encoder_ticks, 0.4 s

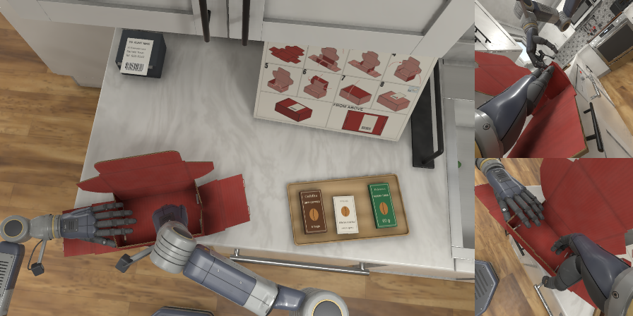R joints 26 87 -78 96 73 -84 39, 474 -31 1018, -20 -11 -97, 84 48 -23, 59, tips 15 10 124, 24 84 125, 6 84 125, -10 40 66, -22 39 60. L joints 63 40 -70 76 116 -75 -91, 484 138 909, 20 -65 -74, -8 74 -67, 29, tips 56 -104 74, 27 -142 98, 4 -153 102, -18 -145 97, -40 -123 85. Torso joints 580. Base. Camera 381 -195 1990, 30 3 -95, 11 -99 1
2341,3037,1163,3137,2881,1094,2490,59,15,10,124,24,84,125,6,84,125,-10,40,66,-22,39,60,2764,2501,1250,2910,3362,1190,1009,29,56,-104,74,27,-142,98,4,-153,102,-18,-145,97,-40,-123,85,580,0,0,2048

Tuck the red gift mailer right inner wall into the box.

2341,3037,1163,3137,2881,1093,2489,60,15,10,124,23,84,125,6,84,125,-10,40,65,-21,39,59,2764,2499,1253,2911,3360,1188,1010,28,55,-104,74,29,-140,101,4,-153,102,-18,-145,98,-40,-120,89,580,0,0,2048
